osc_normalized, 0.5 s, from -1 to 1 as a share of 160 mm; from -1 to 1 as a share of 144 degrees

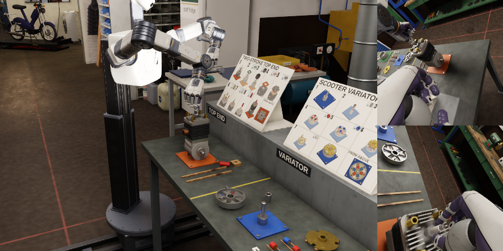R 508 -256 247, -1 0 -100, 8 -100 -1, 4, tips 11 34 123, 16 62 126, 6 45 70, -10 40 62, -22 39 55. L 396 154 321, -1 0 -100, -7 100 0, 15, tips 17 -26 106, 17 -68 107, 7 -43 74, -10 -40 66, -22 -40 59. Base. Camera 1150 -1701 787, -40 84 -36, 91 42 -1

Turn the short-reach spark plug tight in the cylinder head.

[-0.002, 0.004, -0.004, 0.000, -0.003, 0.436, 0.75, 0.031, -0.009, 0.001, 0.001, -0.004, -0.002, 0.000, 0.002, 0.007, 0.000, 0.000, 0.000, -0.003, 0.002, 0.014, 0.000, 0.000, 0.000, 0.000, 0.000, 0.000, 0.70, 0.000, 0.000, 0.000, 0.000, 0.000, 0.000, 0.000, 0.000, 0.000, 0.000, 0.000, 0.000, 0.000, 0.000, 0.000, 0.000, 0.000, 0.000]
